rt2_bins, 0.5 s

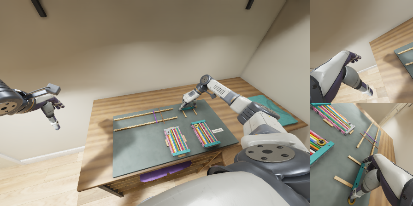R 512 -471 834, -1 -2 -100, 18 98 -2, 72, tips 15 -12 123, 16 106 124, 6 43 74, -10 40 66, -22 39 60. L 545 201 1069, 0 0 -100, -100 0 0, 96, tips 15 12 123, 21 -106 124, 4 -106 125, -13 -107 122, -28 -104 102. Base. Camera 123 -34 1431, 64 -30 -71, -42 -91 0

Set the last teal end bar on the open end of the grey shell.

0 128 128 128 128 128 128 121 128 140 131 128 114 131 128 128 126 129 128 127 128 129 127 128 128 128 128 128 128 0 128 128 128 128 128 128 128 128 128 128 128 128 128 128 128 128 128 128
